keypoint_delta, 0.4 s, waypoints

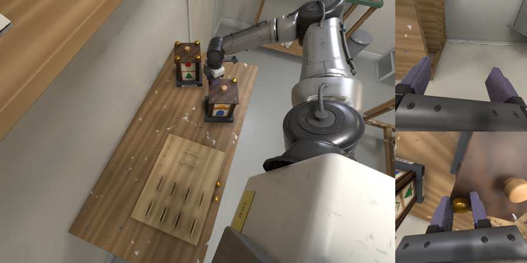R 76 639 535, 0 100 0, 50 0 -87, 32. L -346 570 -460, 0 100 0, -46 0 -89, 94. Base. Head -62 68. Camera 857, 0 93 37, 100 0 0

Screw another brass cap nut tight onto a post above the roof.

R499499501474500465525500535 L500500500 B500500500
